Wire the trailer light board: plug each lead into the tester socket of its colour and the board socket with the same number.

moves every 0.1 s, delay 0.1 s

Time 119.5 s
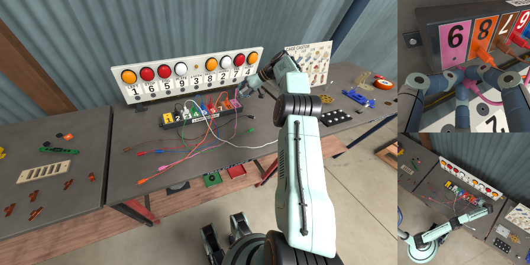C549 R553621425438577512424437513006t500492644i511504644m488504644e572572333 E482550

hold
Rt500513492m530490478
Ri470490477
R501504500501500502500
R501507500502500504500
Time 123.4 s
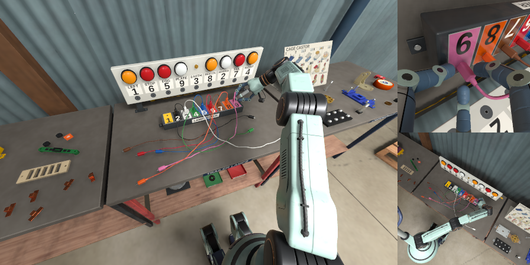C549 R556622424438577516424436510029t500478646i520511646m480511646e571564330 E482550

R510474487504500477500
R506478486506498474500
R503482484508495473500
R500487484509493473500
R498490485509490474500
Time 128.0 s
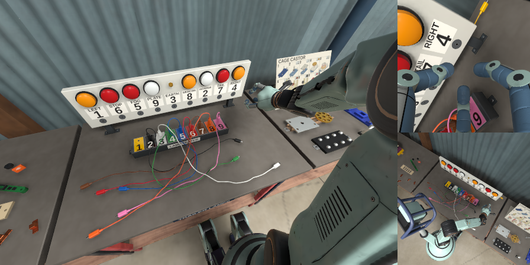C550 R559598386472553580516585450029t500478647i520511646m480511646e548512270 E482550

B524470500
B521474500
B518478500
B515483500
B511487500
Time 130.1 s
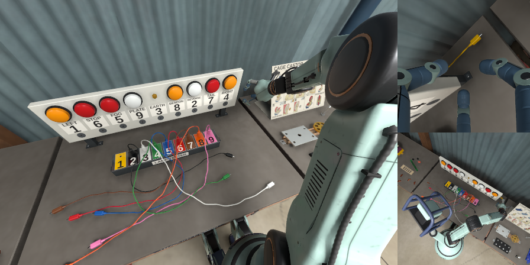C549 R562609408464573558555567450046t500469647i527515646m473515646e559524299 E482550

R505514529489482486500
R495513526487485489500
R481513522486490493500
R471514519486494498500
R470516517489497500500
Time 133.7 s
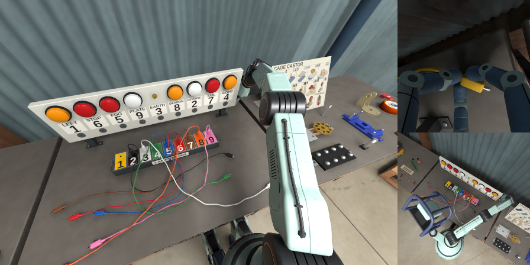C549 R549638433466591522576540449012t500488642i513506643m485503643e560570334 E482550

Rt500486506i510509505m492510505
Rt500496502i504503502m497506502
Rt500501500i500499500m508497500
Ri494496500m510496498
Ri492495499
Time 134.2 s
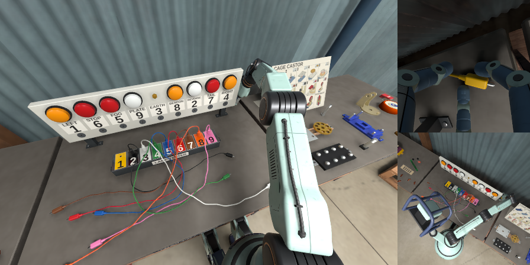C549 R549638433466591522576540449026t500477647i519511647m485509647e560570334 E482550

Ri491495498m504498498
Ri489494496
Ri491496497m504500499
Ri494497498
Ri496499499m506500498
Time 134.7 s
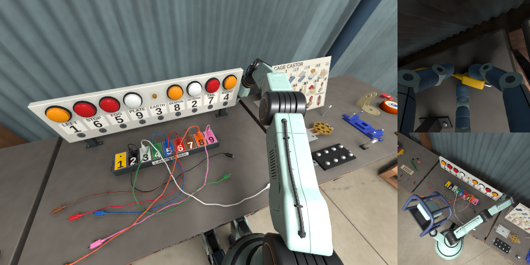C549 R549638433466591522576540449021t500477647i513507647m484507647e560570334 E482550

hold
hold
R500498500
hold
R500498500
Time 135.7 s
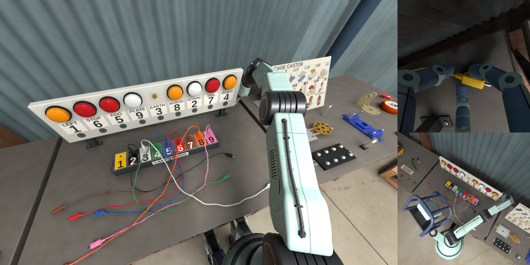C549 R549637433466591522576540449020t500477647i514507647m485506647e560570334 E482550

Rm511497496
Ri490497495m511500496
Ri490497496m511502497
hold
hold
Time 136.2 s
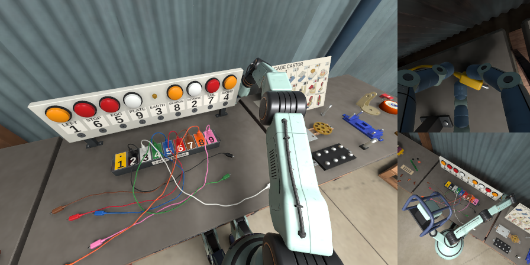C549 R549637433466591522576540449018t500477647i513506647m486504647e560570334 E482550

hold
hold
R500498501502501502500
R501497502505502503500
R502495501507503503500
R502494500508505503500
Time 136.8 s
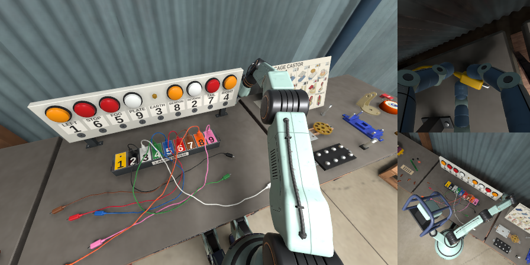C549 R549636434464589528573546450019t500477647i513506647m486504647e561564332 E482550

R503492498510507503500
R505491495512509503500
R509491491512511502500
R512493487511513500500
R514494481510516498500
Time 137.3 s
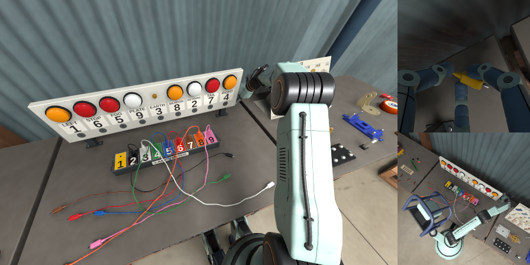C549 R553632432466580550563559449019t500477647i513506647m486504647e559546321 E482550

R515496475508518497500
R517498469506520496500
R518501465504521495500
R516502461501522494500
R514502457499522493500
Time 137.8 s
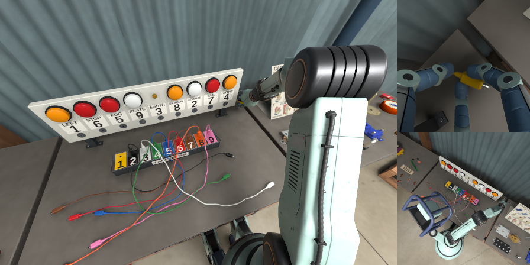C549 R563630417493574567547562437019t500477647i513506647m486504647e554530306 E482550

R513501455497521493500
R513500454497521493500
R513496454496521492500
R512491455497520491500
R510483458499518491500
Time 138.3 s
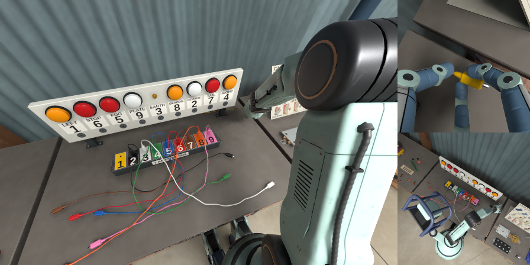C549 R572629392528575560526554420019t500477647i513506647m486504647e548520292 E482550

R508473462501517490500
R506465468504516490500
R503459474507514491500
R500455481509512492500
R498452485510511492500
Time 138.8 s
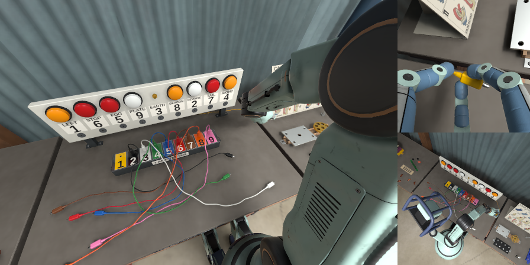C549 R577609372559562552511558419019t500477647i513506647m486504647e545513275 E482550

R496452488512509493500
R495451489513507494500
R495450489514507495500
R494450489514506496500
R494451488514506497500
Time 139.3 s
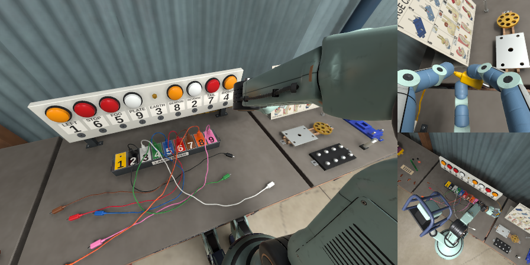C549 R575584366571545555507573432019t500477647i513506647m486504647e547509260 E482550

R494451487515506498500
R494452486515505498500
R494453485515505499500
R495452483516505500500
R496453481516504500500
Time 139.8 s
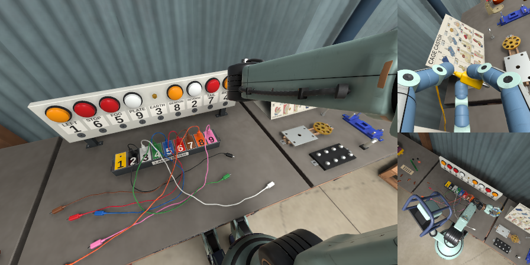C549 R572558359577528558503589454019t500477647i513506647m486504647e553508246 E482550

R497455479516504501500
R499457479515505502500
R500461479514505502500
R501466480513504502500
R501472482511503502500
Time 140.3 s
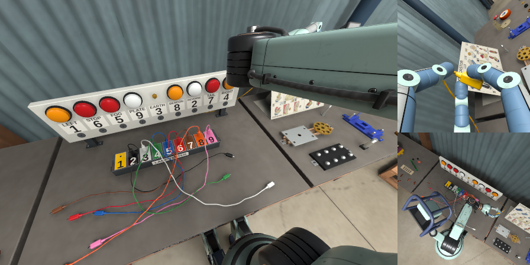C549 R572535347581514557497598480019t500477647i513506647m486504647e561509235 E482550

R502476484510502502500
R502481487508502502500
R502486490506502502500
R501492495
hold
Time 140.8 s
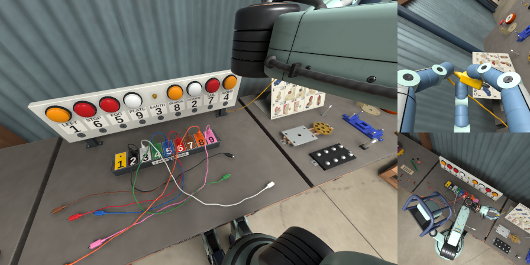C549 R573524340582510556492600495019t500477647i513506647m486504647e565510231 E482550

hold
hold
B499501500
B497504500
B493509500
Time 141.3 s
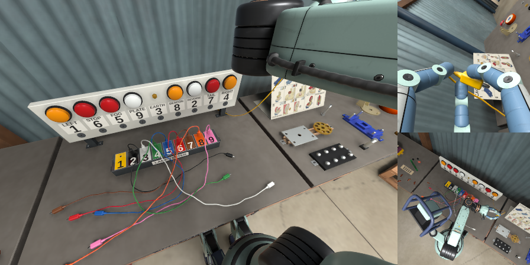C550 R573524340582509556492600494019t500477647i513506647m486504647e565510231 E482550

B488514500
B484518500
B481523500
B478527501
B475531501
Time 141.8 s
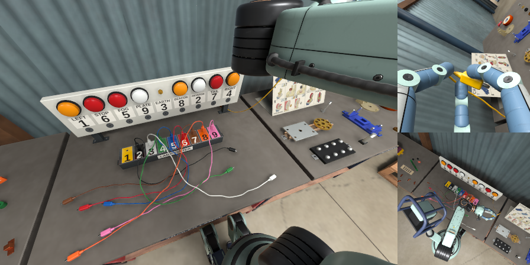C550 R573524340582510556492600494019t500477647i513506647m486504647e564510229 E482550

B472533500
B471535500
B469537501
B469537501
B469537500
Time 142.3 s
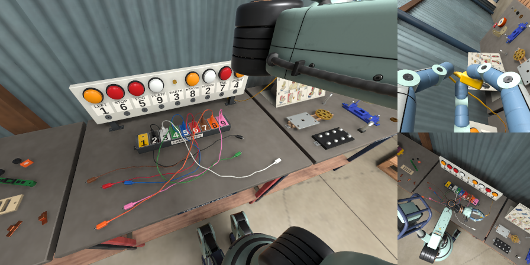C549 R573524340582509556492600495019t500477647i513506647m486504647e565510231 E482550

B470536500
B471535501
B474532501
B476530500
B478526500
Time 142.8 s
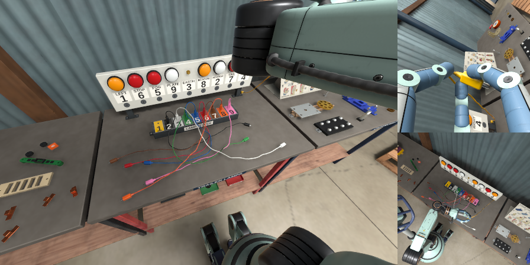C549 R573523340582509556492600495019t500477647i513506647m486505647e565510231 E482550

B481522500
B485518500
B489514500
B493508500
hold
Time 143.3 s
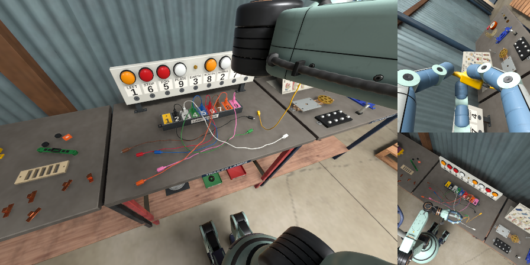C549 R573523340582509556492600495019t500477647i513506647m486504647e565510231 E482550

hold
hold
hold
hold
hold
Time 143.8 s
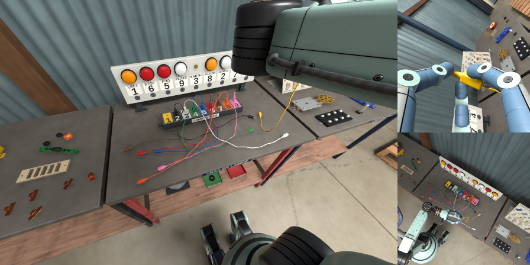C549 R573524340582509556492600495019t500477647i513506647m486504647e565510231 E482550

hold
hold
hold
hold
hold
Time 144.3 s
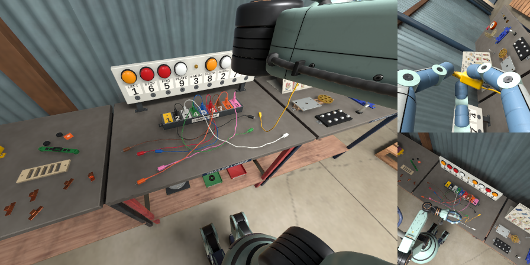C549 R573524340582509556492600495019t500477647i513506647m486504647e565510231 E482550

hold
hold
hold
R491504498499501504500
R481508496497503508500
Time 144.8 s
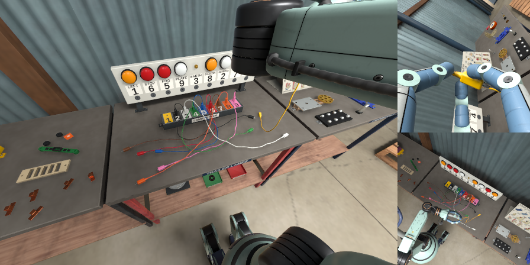C549 R571524340583512555490599494019t500477647i513506647m486504647e565510232 E482550

R471513495495504512500
R464518493493505515500
R458523491491506515500
R452528490489506515500
R450530489488506514500
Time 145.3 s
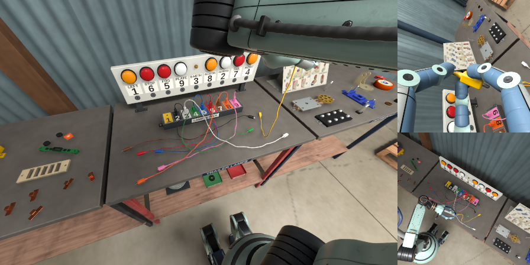C549 R551535335581539544465592482019t500477647i513506647m486504647e563508247 E482550

R450532489488507513500
R450534491489508511500
R451535493490508509500
R452537495490508509500
R453539497492508508500
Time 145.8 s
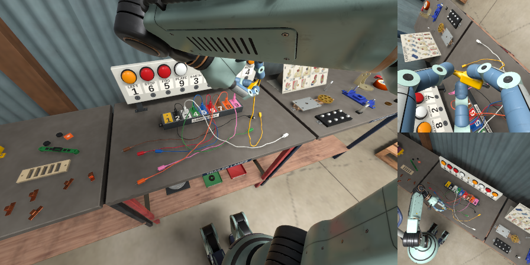C549 R527552329577559526448580472019t500477647i513506647m486504647e546509263 E482550

R454541499494508506500
R455543501495508506500
R457543503496507506500
R457544504498506505500
R457544505500504504500
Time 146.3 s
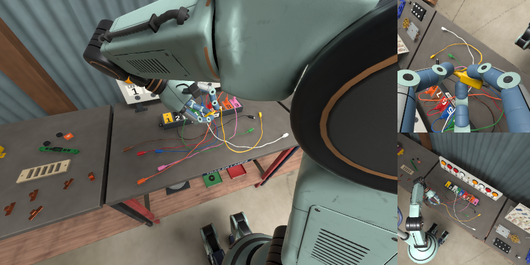C549 R503574329572568509436572473019t500477647i513506647m486504647e526517277 E482550

R457544505500502504500
R458543504501501504500
R458544503502500504500
R458545503503499504500
R459545502504498504500
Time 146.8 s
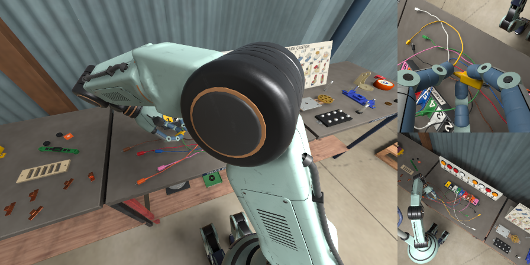C549 R480598330569572508431568476019t500477647i513506647m486504647e507529285 E482550

R460546500504497504500
R462546499504496504500
R466546498504496504500
R471544497503496504500
R478539498502496503500
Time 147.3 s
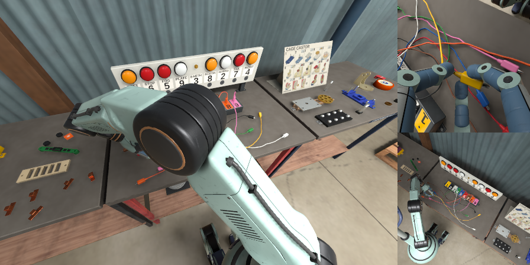C549 R458625329563576517428565476019t500477647i513506647m486504647e491543287 E482550

R485534498502497503500
R492528498
R497520499501499501500
R499511500
hold
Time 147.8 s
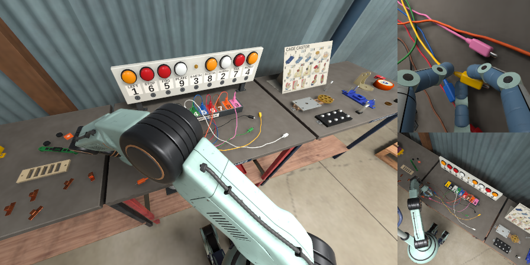C549 R454638329561577521427564475018t500477647i513506647m486504647e486549287 E482550

hold
R500501500i492498497m507500497
Ri497499499m503500499
Rt500499500i501501500m499501500
R499499500t500496500i503502500m497503500
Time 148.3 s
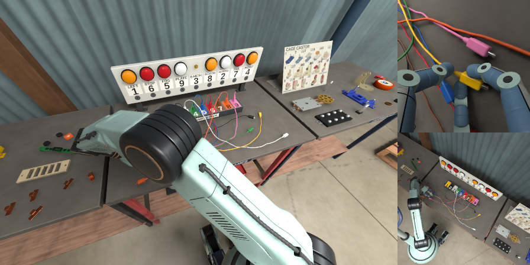C549 R453638329561577521427564475019t500477647i513505647m485503647e486549288 E482550

R498498500t500495500i504503500m496504500
R498496499t500499500
R495490498500503502500t500502500i505504500m495504500
R492484498500507505500t500503500m497504500
R491479498500512508500m499504500
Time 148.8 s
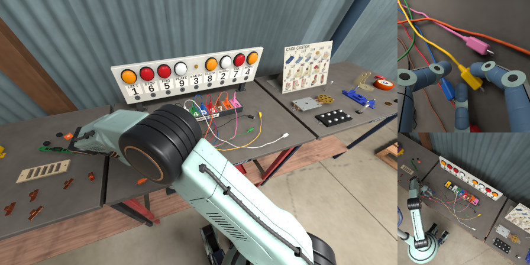C549 R451634328559579518424561479030t500476647i519510647m479509647e487548287 E482550

R491477499500517510500t500501500
R494480500499522512500i500501500
R498485501498525513500
R503490503498527513500t500501499m500500499
R505494504498527511500
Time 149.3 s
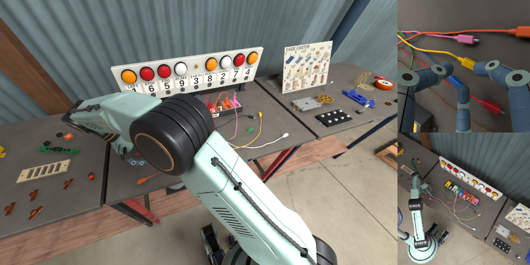C549 R448625327545589497411545508030t500477647i520511647m480511647e494543291 E482550

R507497504497528510500
R508500504497528509500
R509501505497528508500
R509501504496529506500
R509501504495529505500
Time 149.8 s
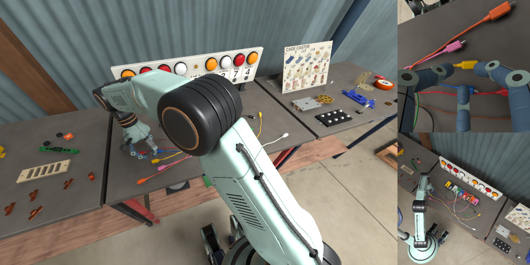C549 R452624329520594473424532556030t500477646i520511647m480511646e504538296 E482550

R509500504495529505500
R509501504495528504500
R509501504494528503500
R509501504494529503500
R509501503493529502500
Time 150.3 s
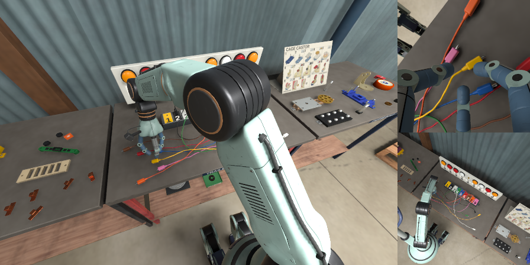C549 R456625331494591459461536585030t500477646i520511647m480511646e514534298 E482550

R509501503492528501500
R508501503492528501500
R508501503492528501500
R508501503491528500500
R508502503490528500500
